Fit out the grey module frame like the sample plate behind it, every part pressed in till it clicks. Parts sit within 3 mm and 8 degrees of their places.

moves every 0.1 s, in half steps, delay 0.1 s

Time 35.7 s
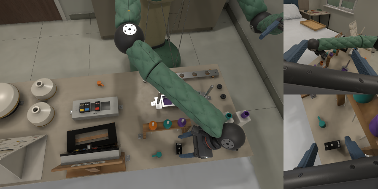C561 R541691293440580502504501600068e488625384 L605602346422518440440505580110e674677468

R494536501502504500500
R496542503
R500532504
R500518504
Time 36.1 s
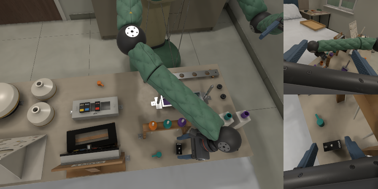C561 R540699292440580504506500600068e491629385 L605603346422518440440505580110e674677468

R500506504
hold
R498498504498500500460
R498498502500500500460
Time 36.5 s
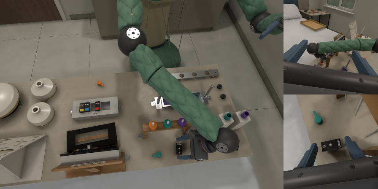C561 R540701293440580504506500600068e491630385 L605602346422518440440505580110e674677468

R500498502500500500460
R502496504500500500460
R498496504500500500460
R498496504500500498490
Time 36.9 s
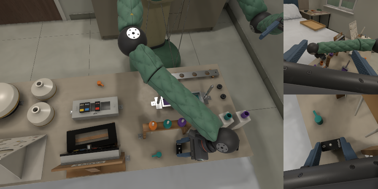C561 R540701293440580504506500600047e491630385 L605602346422518440440505580110e674677468

R500496502500500498490
R500496502500500500490
hold
hold
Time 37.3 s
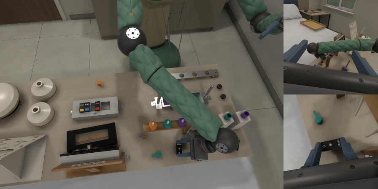C561 R540701292440580504506500600047e491630385 L605602346422518440440505580110e674677468

hold
hold
R500470504
R500442504500498500500
R498418502500488500500
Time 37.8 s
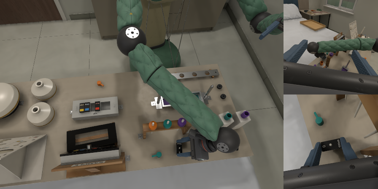C561 R540697292440580504506500600047e490629385 L605603346422518440440505580110e674677468

R498416500500478500500
R496418500500470500500
R494426501500464500500
R488430501500460500500
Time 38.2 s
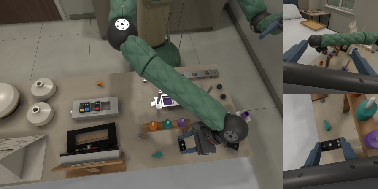C561 R539678292441580490484500599047e479617383 L605602346422518440440505580110e674677468

R483434504500462500500
R477434507500462500500
R473438511500462500500
R466444514500462500500
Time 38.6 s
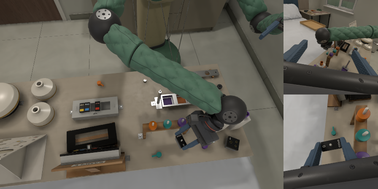C561 R536666293445580475459500591047e467610384 L605602346422518440440505580110e674677468

R462448516500462500500
R458452517502462500500
R457458521502462500500
R453464523500462500500
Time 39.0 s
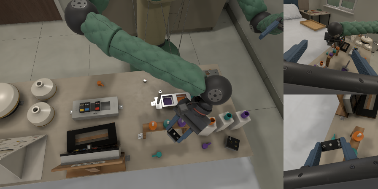C561 R526655296456580459432500573047e444602389 L604602346422518440440505580110e674677468

R451468522500462500500
R449470524500462500500
R449476526500464500500
R449480526500462500500
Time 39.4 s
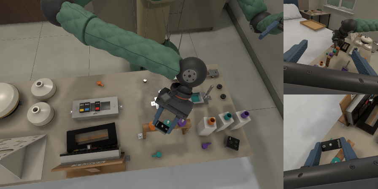C561 R516650301467580449416500554047e429600395 L604602346422518440440505580110e674677468

R449482526500462500500e427498540
R448486528500462500500
R446486528500462500500
R448490528500462500500
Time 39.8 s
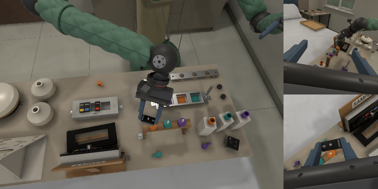C561 R505648306483580442404500528047e409599406 L604602346422518440440505580110e674677468

R448492530500462500500
R448494530500462500500
R446494530500462500500
R446496530500462500500
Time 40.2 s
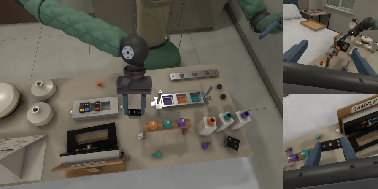C561 R493647312500580440400500499047e392601419 L604602346422518440440505580110e674677468

R446498532500460500500
R446500532500462500500
R448502532500462500500
R448504532500462500500
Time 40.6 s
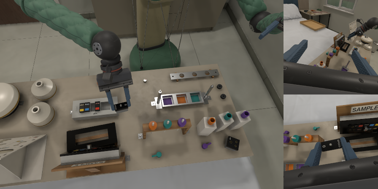C561 R481647318517580442405499470047e379603434 L604602346422518440440505580110e674677468

R448506532500462500500
R446508532500462500500
R448510532500462500500
R448514532500460500500
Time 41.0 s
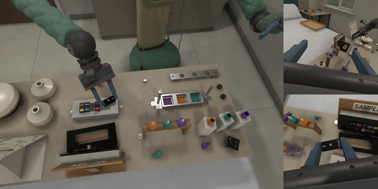C561 R469649325533580449417499445047e369605447 L604602346422518440440505580110e674677468

R448518532500460500500
R450520532500462500500
R452524532500462500500
R454532531500460500500
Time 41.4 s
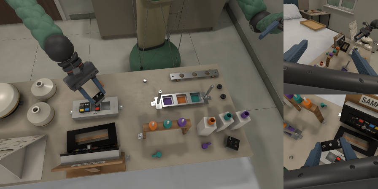C561 R458654332546580461436500423047e363606458 L604602346422518440440505580110e674677468

R456536529500460502500
R458542527500462502500
R465546526500462500500
R471550525500460500500
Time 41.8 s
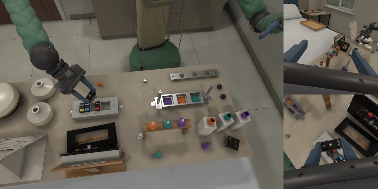C561 R447665338557580478465500406047e361607464 L604602346422518440440505580110e674677468

R475552521500462502500
R480558518500462502500
R486558514500462500500
R490554513500466500500e522508454
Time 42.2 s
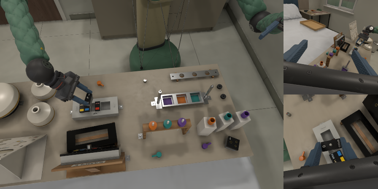C561 R443676341560580493489499401047e362608461 L604602346422518440440505580110e674677468

R495548509500472502500e521508456
R499540508500478502500e521508460
R501532506500486500500
R502514504498494500500
